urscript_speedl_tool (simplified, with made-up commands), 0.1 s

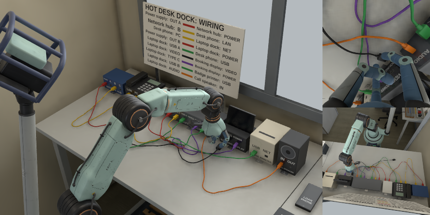R 149 1141 1316, 9 99 9, 66 -13 74, 33, tips 0 28 102, 19 11 146, -20 11 147. Base. Camera 1179, -4 58 81, 100 7 0

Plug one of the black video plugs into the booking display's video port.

speedl(in_tool([0.017, 0.017, 0.005, 0.00, -0.05, 0.36]), a=5)
rq_move(197)
set_thumb([0.000, 0.000, 0.000])
set_index([0.000, 0.000, 0.000])
set_middle([0.000, 0.000, 0.000])
set_base([0.000, 0.000, 0.00])
